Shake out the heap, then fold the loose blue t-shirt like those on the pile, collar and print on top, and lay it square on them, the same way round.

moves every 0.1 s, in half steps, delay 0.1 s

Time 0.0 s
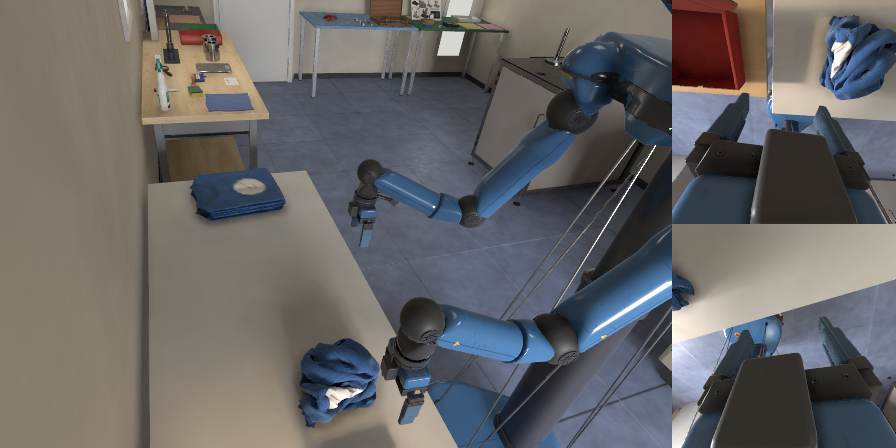C536 R542708518500600500477500597094e619668508 L553693370500600500477500597094e628658386

hold
B501498501
B505494502
B510489503
B515484505
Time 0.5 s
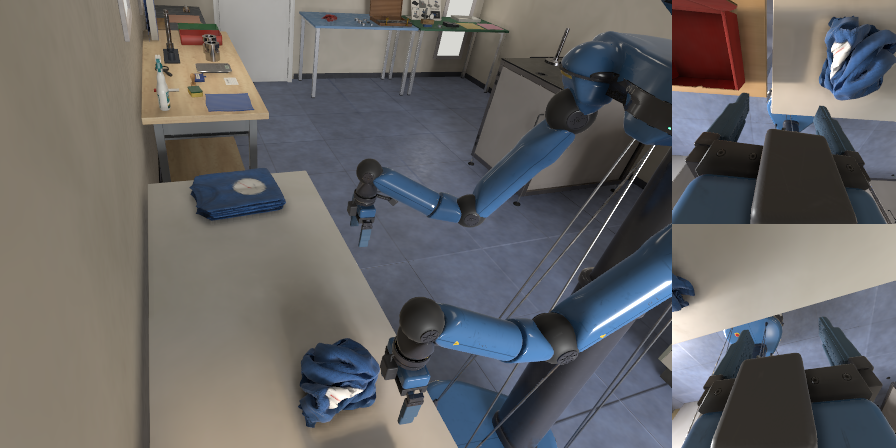C536 R541708518500600500477500597094e618669508 L553692370500600500476500597094e627658387

B520479507
B524474508
B527470509
B529468511
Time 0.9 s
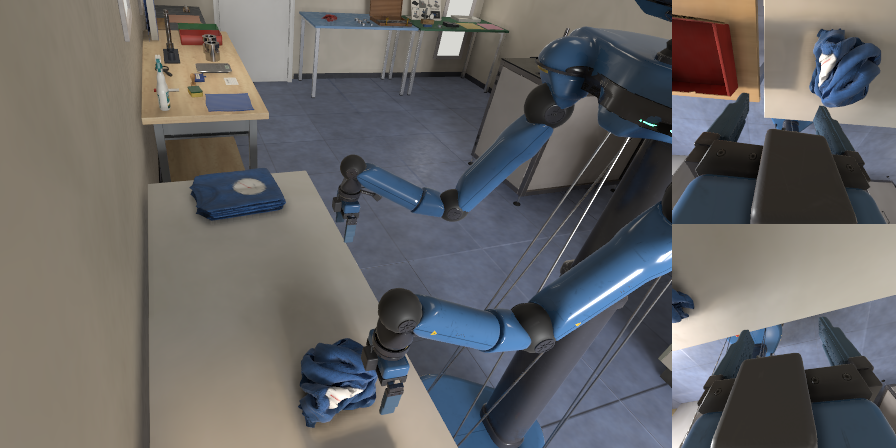C536 R527708523500600500475500597094e607669514 L543693375500600500474500597094e618659392

B531467511
B531466511
B531466511
L500500500 B531466511
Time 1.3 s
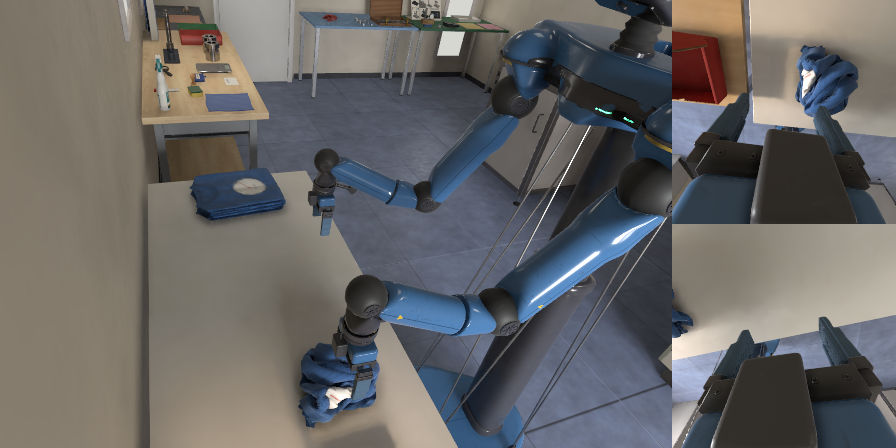C536 R508708529500600500471500596094e588668522 L528693382500600500471500596094e604658401

B530468511
B527471510
R502498499 B523475508
B519478507
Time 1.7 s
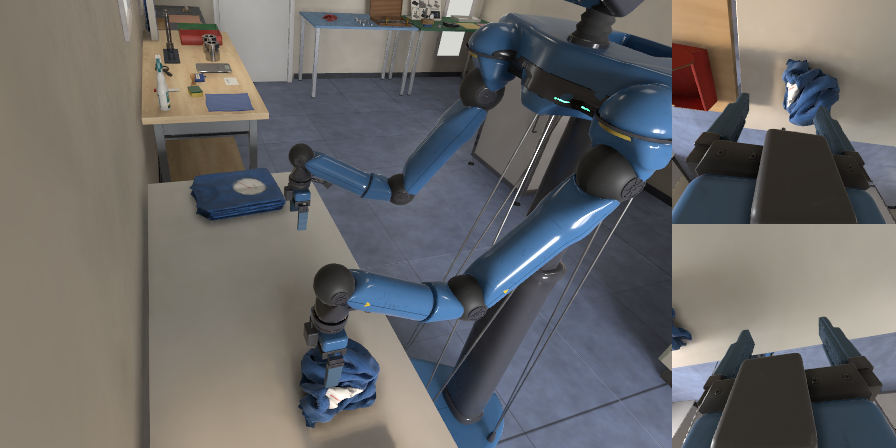C536 R490709533500600500468500595094e570668529 L515693388500600500468500595094e590658409

B515483506
B511488504
B506494502
hold
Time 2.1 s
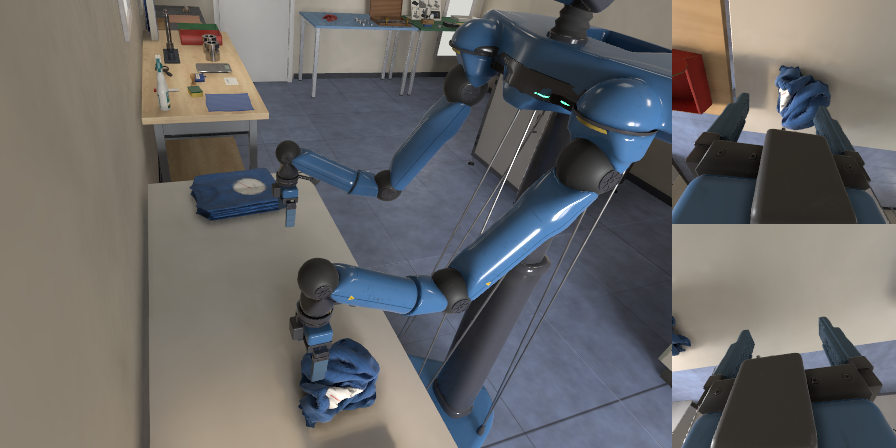C536 R481708535500600500467500594094e560668533 L508693390500600500467500594094e582658413

hold
hold
hold
hold
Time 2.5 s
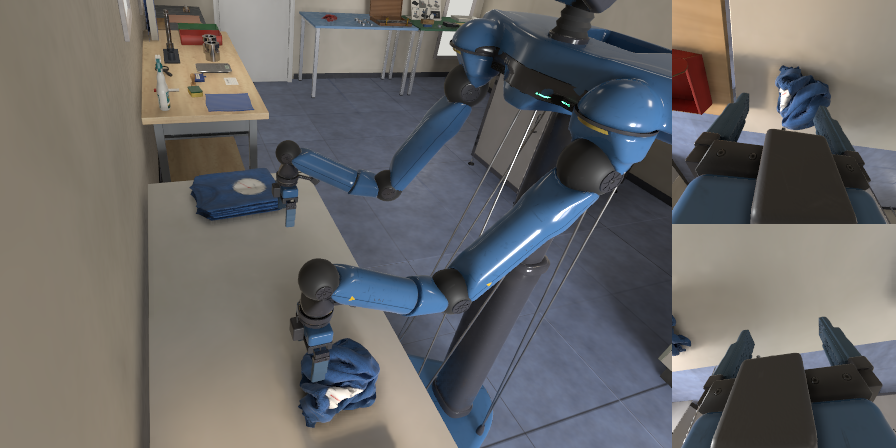C536 R482708535500600500467500594094e559668533 L509693389500600500467500594094e581658414

hold
hold
hold
hold
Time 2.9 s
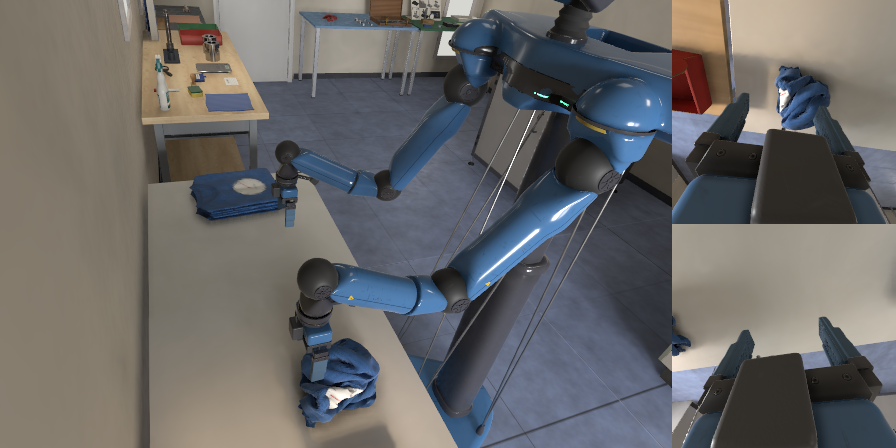C536 R481708535500600500467500594094e559668533 L508693390500600500467500594094e581658414

L502500499
R500508500e500508500 L502508499e500508500
R500524500e500524500 L500522500e500524500
R500538500e500538500 L498538501e500538500
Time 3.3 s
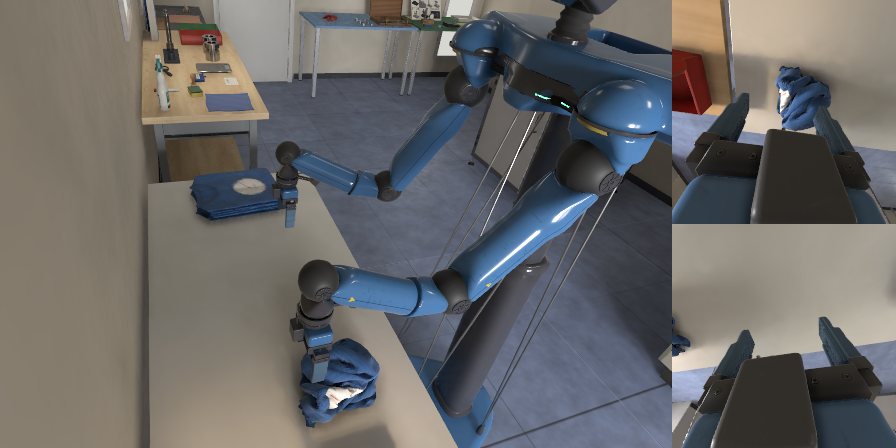C536 R482710535500600500467500594094e559669533 L509694390500600500467500594094e581659414

R500548500e502544499 L498548501e503544501
R500550500e502542499 L500550500e503544501
R500544500e500540500 L502546499e503542501
R500540500e500540500 L502540499e500540500
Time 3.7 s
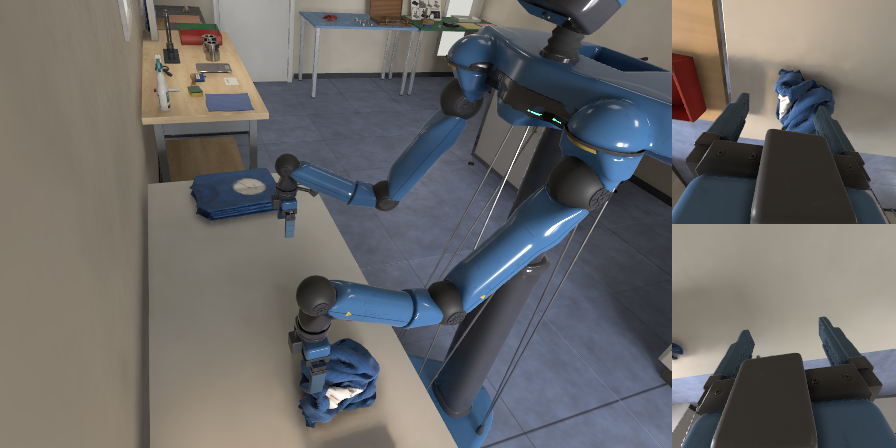C536 R482720535500600500467500594094e560678533 L509705390500600500467500594094e582668414

R501538502e500540500 L501538502e500540500
R503536501e500540500 L501536502e500540500
R500532500e500540500 L500532500e497538499
R500522500e497532499 L500520500e497532499
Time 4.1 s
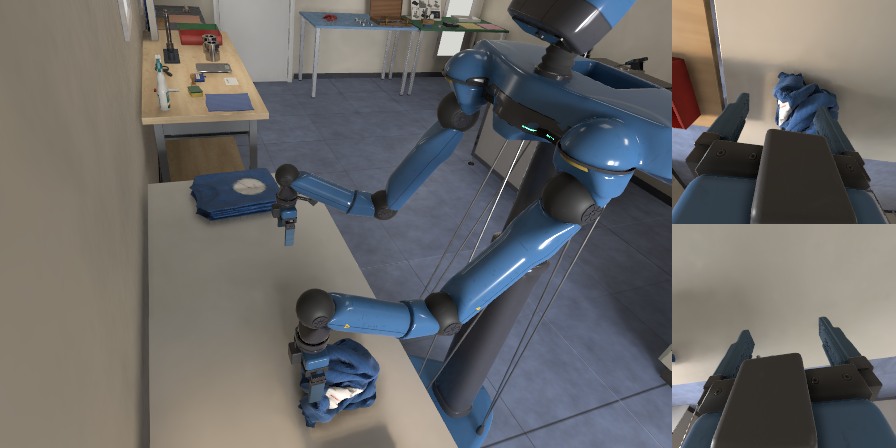C536 R482729535500600500467500594094e560687533 L509713390500600500467500594094e582677414

R500506500
hold
hold
hold
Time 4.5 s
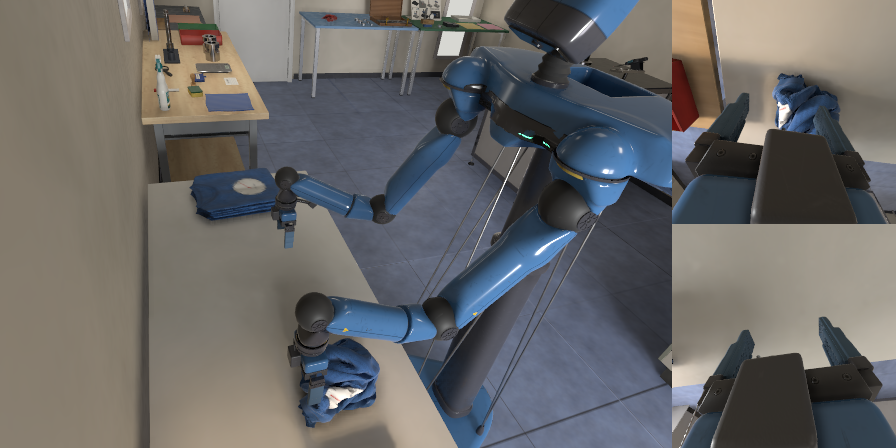C536 R482730535500600500467500594094e559691533 L509715390500600500467500594094e581681414

hold
L502512504500498500500
L501526508500496500500
L501538513500494500500
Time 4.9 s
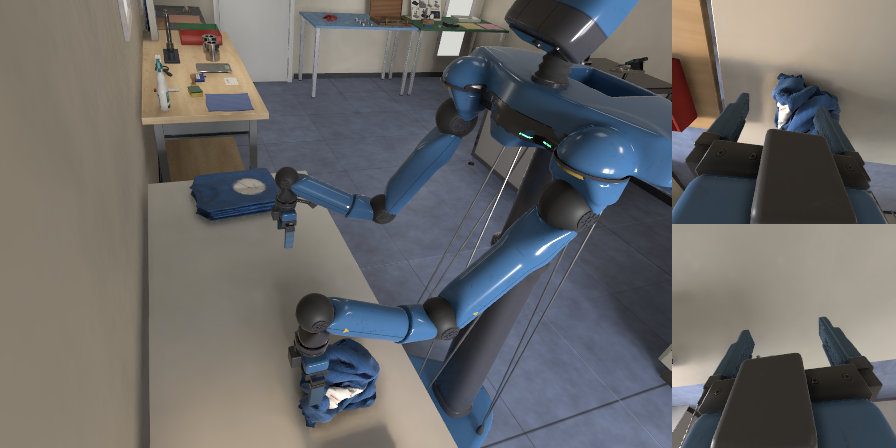C536 R482731535500600500467500594094e559691533 L509717390500600500465500594094e582681414

L502548516500492500500
L504562520500490500500
L504572520500488500500
L503578518500488500500
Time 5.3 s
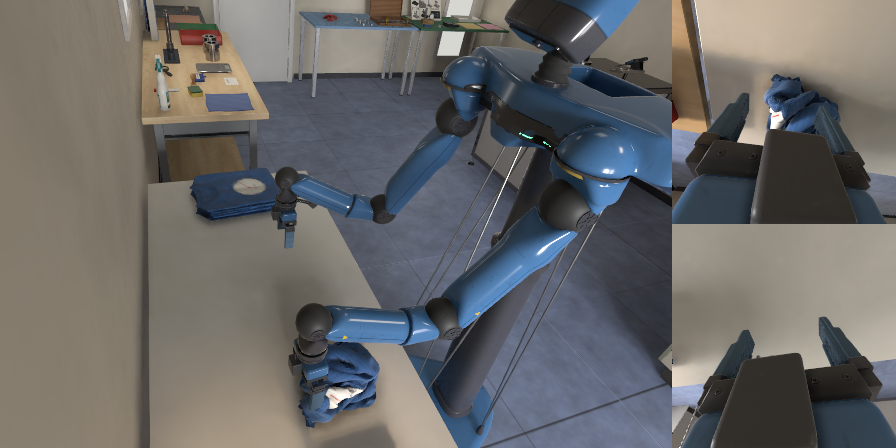C536 R482731535500600500467500594094e559691533 L509729394500600500459500591094e584684416

L502578514500488500500
L502580510501490502500
L503576507501494502500
L504566505
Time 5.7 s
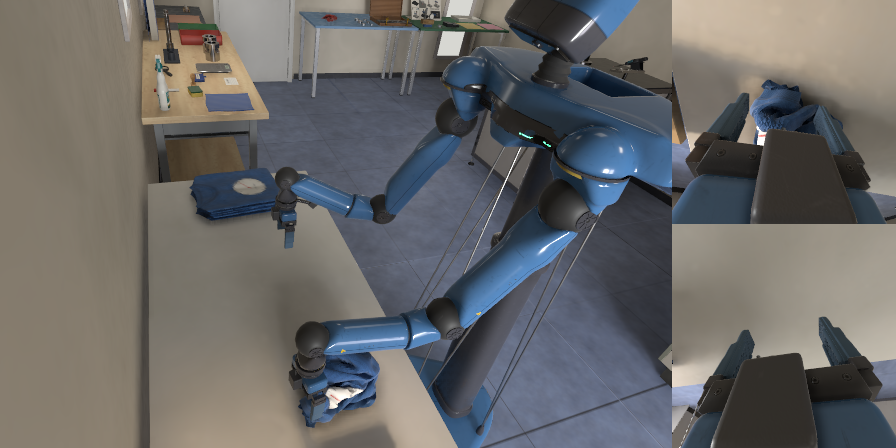C536 R482731535500600500467500594094e559691533 L510747397500600500452500588094e587685418

L503554501
L501540502
L501528502
L500514500
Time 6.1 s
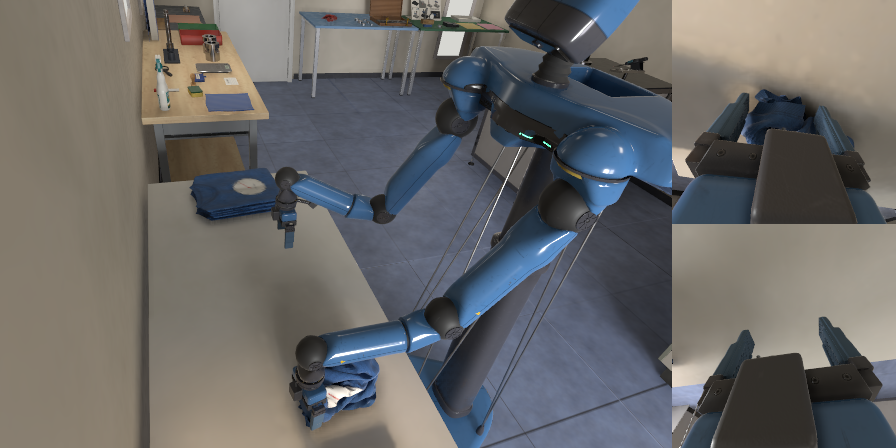C536 R482731535500600500467500594094e559691533 L510758398500600500452500587094e586685418

hold
hold
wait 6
L500504500
L500508500
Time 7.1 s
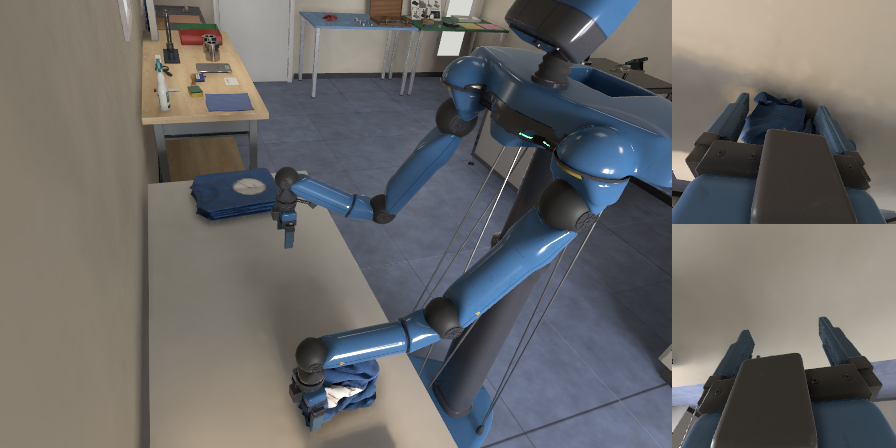C536 R482731535500600500467500594094e559691533 L510759398500600500452500587094e586685418

L500510500
L500510500
L500510500
L500510500
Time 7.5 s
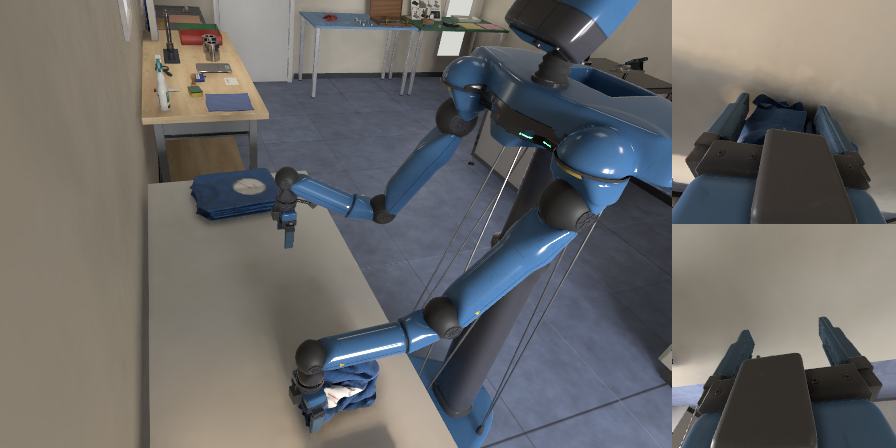C536 R482731535500600500467500594094e559691533 L510761398500600500452500587094e585685418

L502510499
L502510499
L500500500
hold
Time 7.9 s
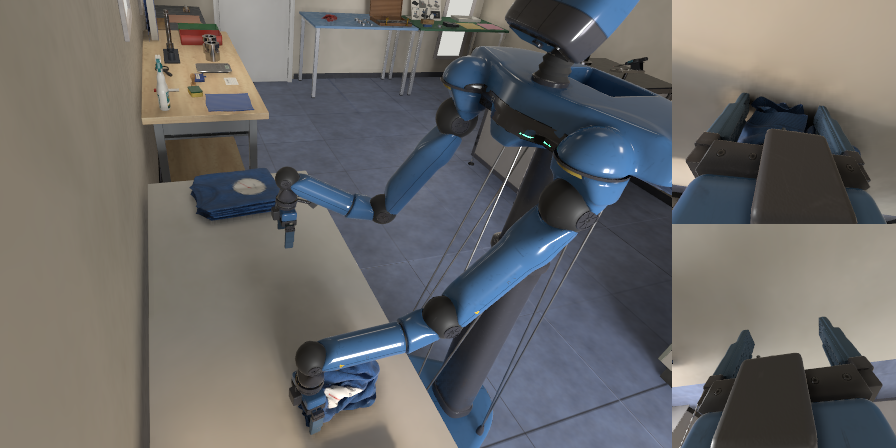C536 R482730535500600500467500594094e559691533 L510763398500600500452500587094e585684418

hold
hold
hold
hold
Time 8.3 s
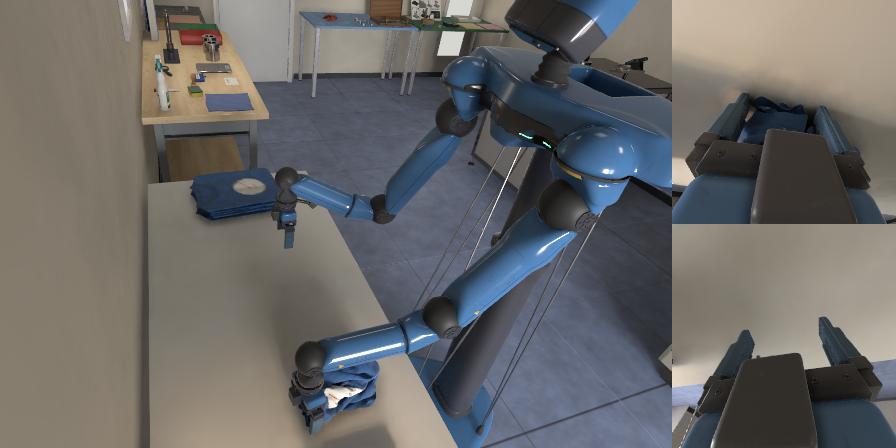C536 R482731535500600500467500594094e559691533 L510763397500600500451500587094e585684418

hold
L500500500500500500490
L501500502500500500490
L501500502500500500490
hold
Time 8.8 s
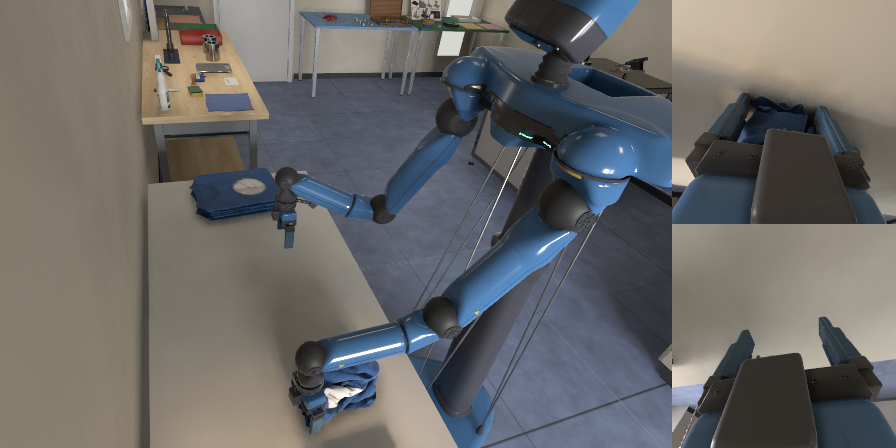C536 R482731535500600500467500594094e559691533 L510763398500600500451500587094e585684418

L500502500500500500490
L502502499500500500490
L502502499500500500490
L500500500500500500490
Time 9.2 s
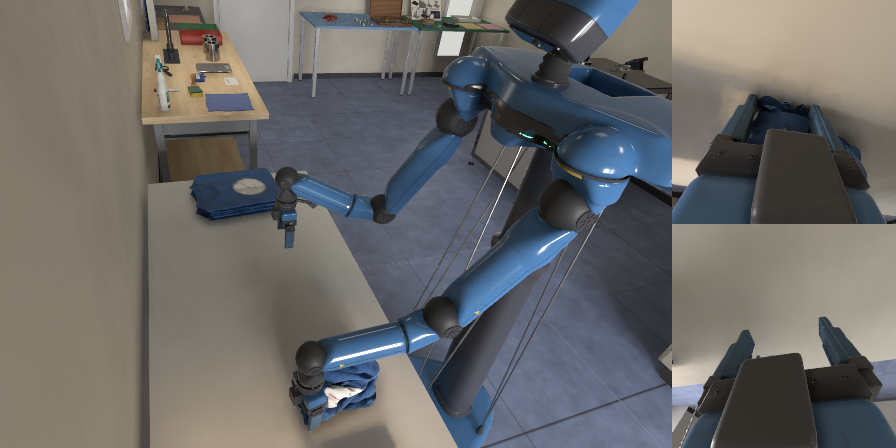C536 R482731535500600500467500594094e559691533 L510763398500600500451500587072e585684418

L500500500500500500490
L500502500500500500490
L500502500500500500490
L500500500500500500490
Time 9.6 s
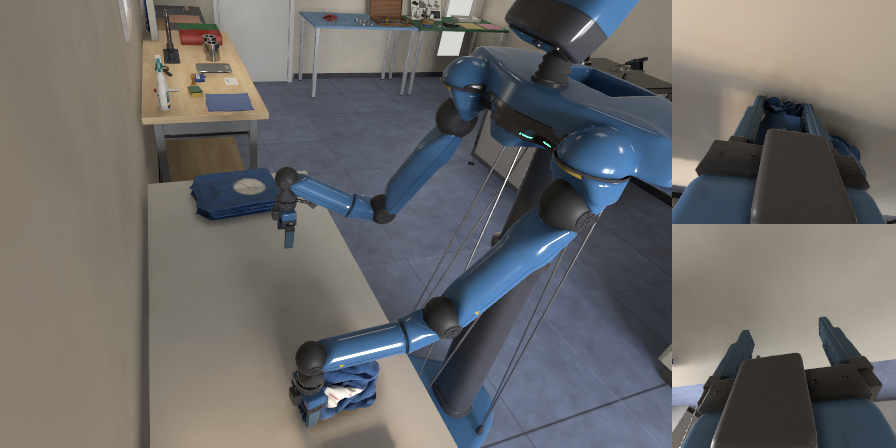C536 R482731535500600500467500594094e559691533 L510763398500600500451500587052e585684418

L500500500500500500490
L500502500500500500490
L500502500500500500490
L502500499500500500490
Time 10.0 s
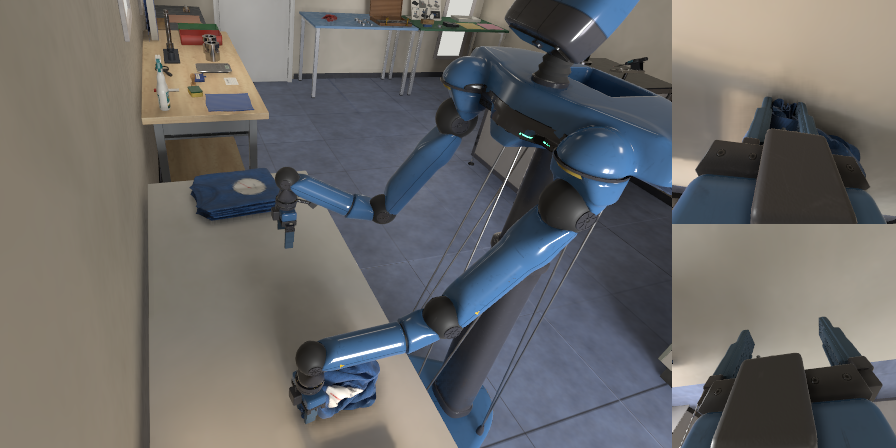C536 R482731535500600500467500594094e559691533 L510763398500600500451500587033e585685418

L502500499500500500490
L500502500500500500490
L500500500500500500490
L500502500500500500492
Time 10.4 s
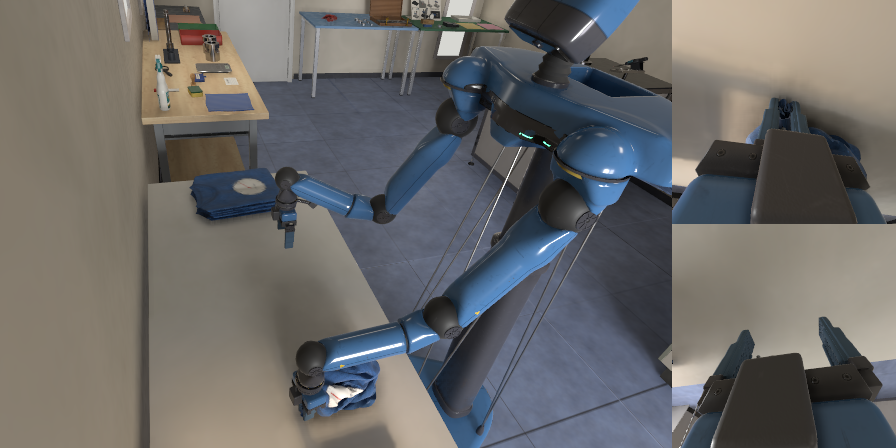C536 R482731535500600500467500594094e559691533 L510763398500600500452500587016e585685418

L500500500500500500492
L500500500500500500494
L500502500500500500494
L500502500500500500494
hold
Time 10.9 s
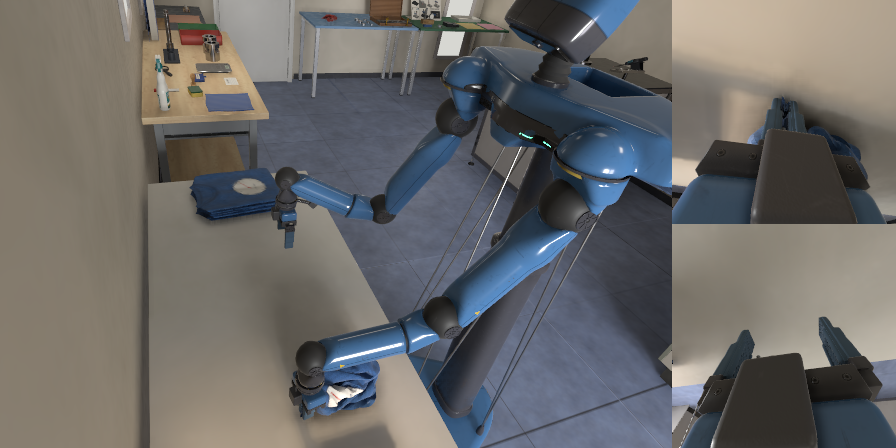C536 R482731535500600500467500594094e559691533 L510763398500600500452500587011e585685418

hold
L500500500
hold
L500502500
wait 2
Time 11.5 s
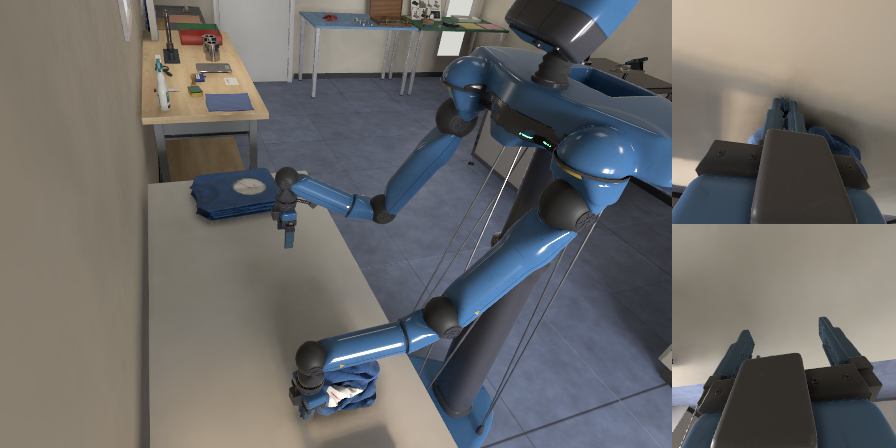C536 R482731535500600500467500594094e559691533 L510763398500600500452500587011e585684418

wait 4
L500500500
hold
hold
L500490500
L501478502499502503500
L502464504496504506500
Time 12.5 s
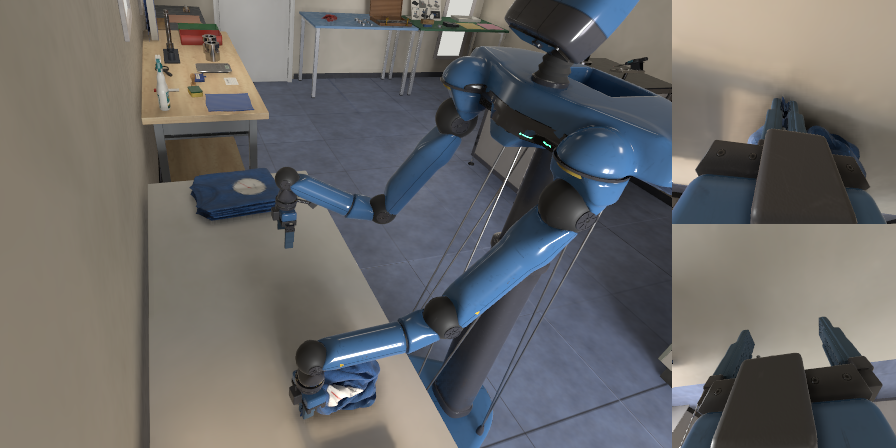C536 R482731535500600500467500594094e559691533 L510761398500600500452500588011e585685418

L502452506497504508500
L500440506497506508500
L499430507495508509500
L497418510494508511500
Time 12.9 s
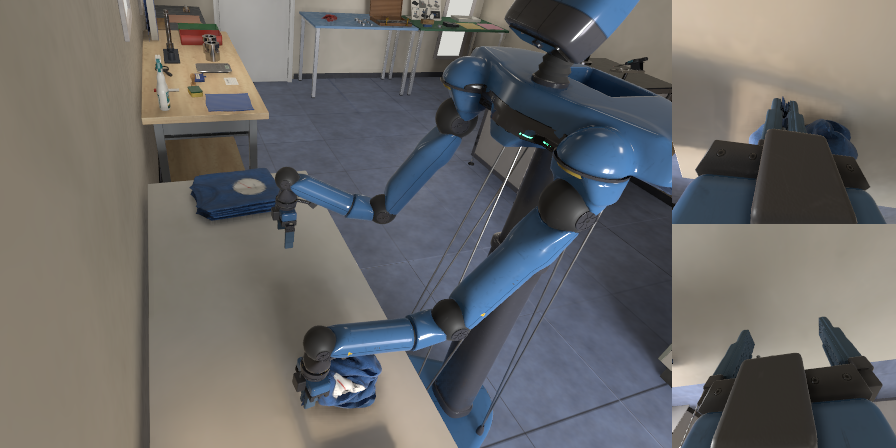C536 R482731535500600500467500594094e559691533 L510750399493600497455500590011e591688420

L496408512493508514500
L493404514492508518500
L491404515493508520500
L487402516491508521500
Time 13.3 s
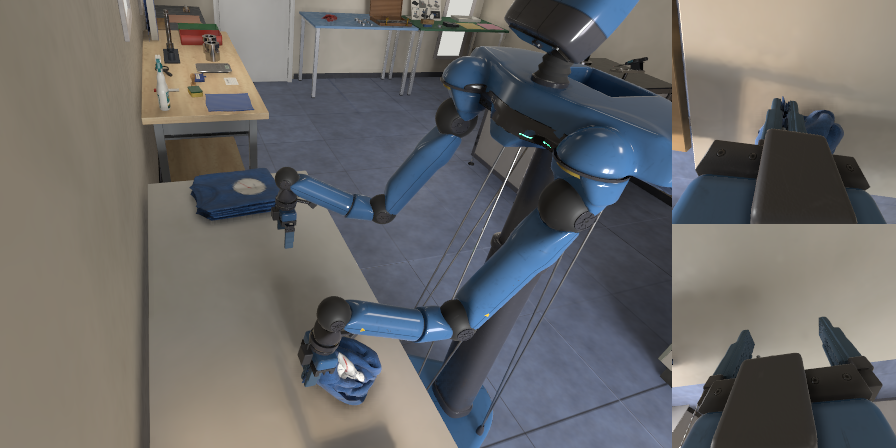C536 R482731535500600500467500594094e559691533 L509729402480598492461499592011e596691423

L486404519492506523500
L484404519492506523500
L482404520492506523500
L481404523493506525500
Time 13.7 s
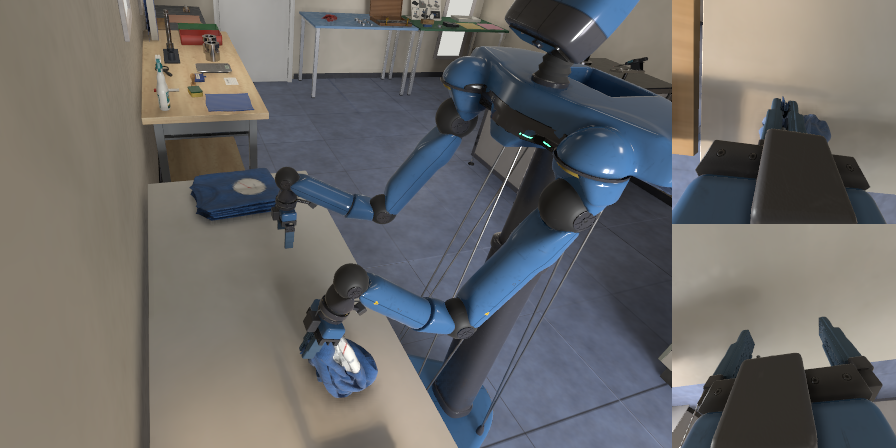C536 R482731535500600500467500594094e559691533 L506708406463592487466499594011e597692425

L481404523493508525500
L481402523492508523500
L479402524492506523500
L479402524493506525500
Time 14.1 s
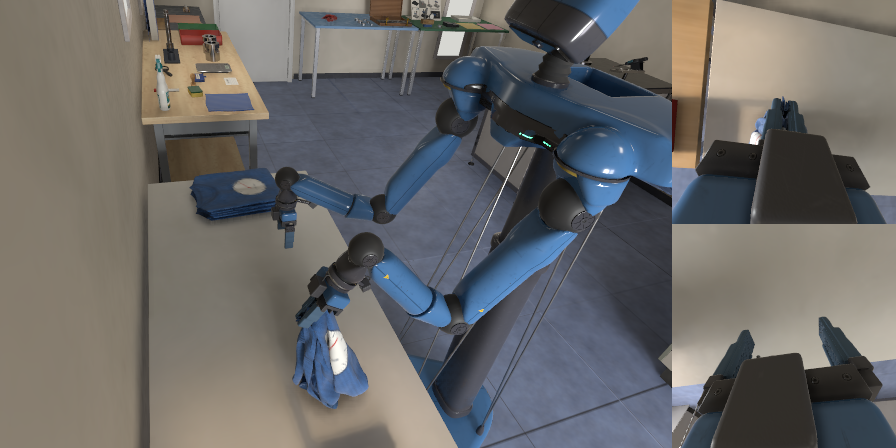C536 R482731535500600500467500594094e559691533 L502686411446583484471499596011e594690426

L481400523493506525500
L482400520493506525500
L482400518493506525500
L483402518492506523500
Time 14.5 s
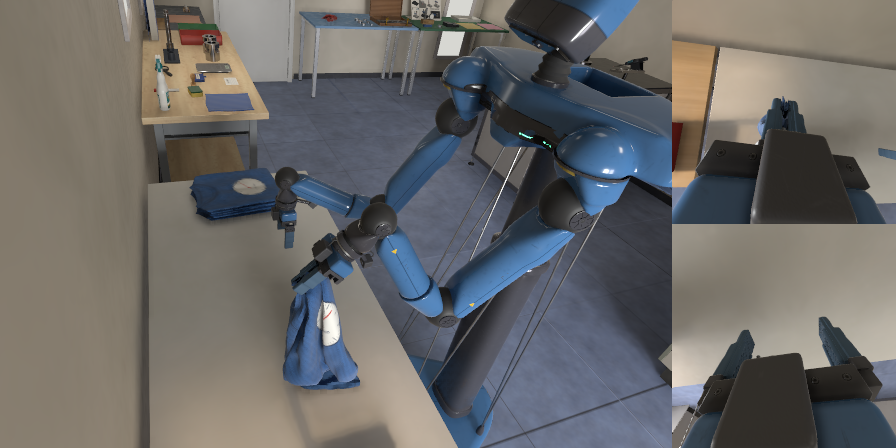C536 R482731535500600500467500594094e559691533 L498664416431570483475499597011e588687428

L483400518493506520500
L483400518495504519500
L485400515497502519500
L486402514497502519500
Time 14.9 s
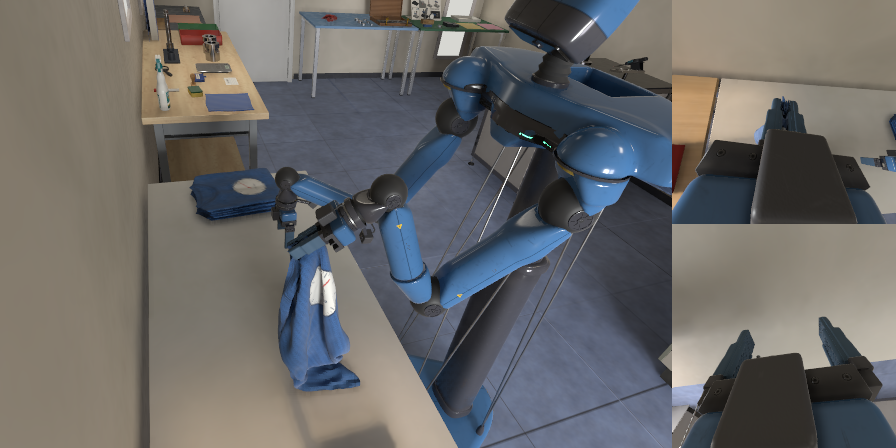C536 R482731535500600500467500594094e559691533 L494642420420558482478500598011e578681430

L487400516497504519500
L486398514497504519500
L486398512497502519500
L485400515497502519500
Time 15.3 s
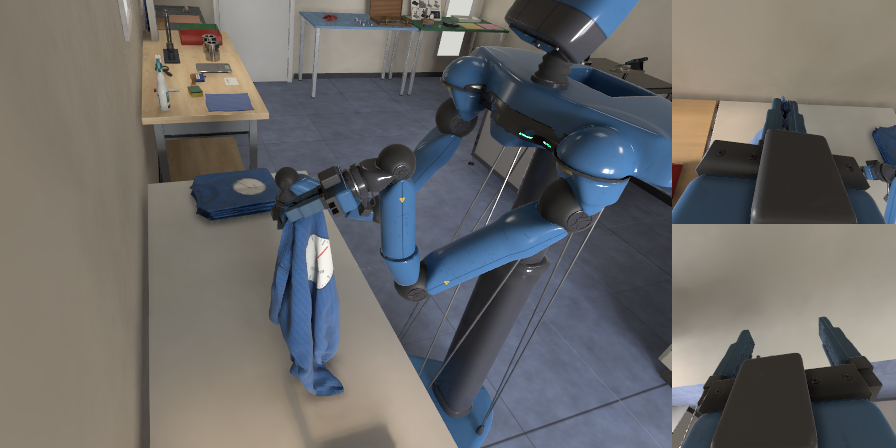C536 R482731535500600500467500594094e559691533 L491620423413546483480499598011e567671432

L485400515495504519500
L486398512496504521500
L487398512498502520500
L487398512497502519500
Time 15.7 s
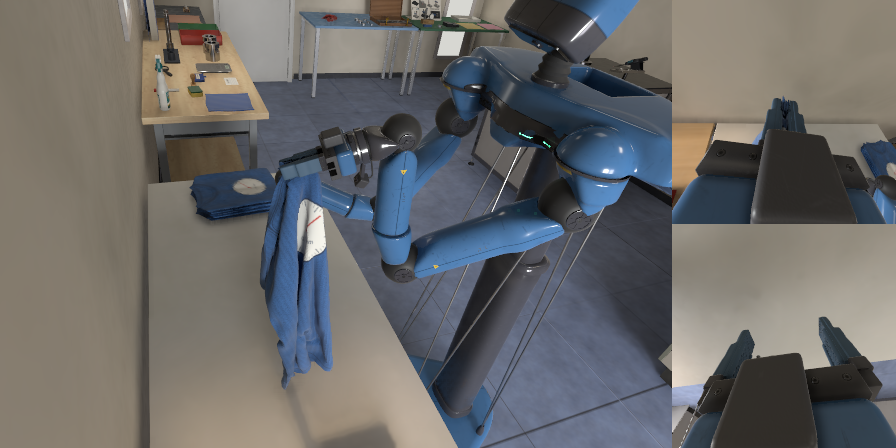C536 R482731535500600500467500594094e559691533 L487597426407532483482499598011e558659434

L486398512497502519500
L486400512497504519500
L487400510495504519500
L490408508496502517500
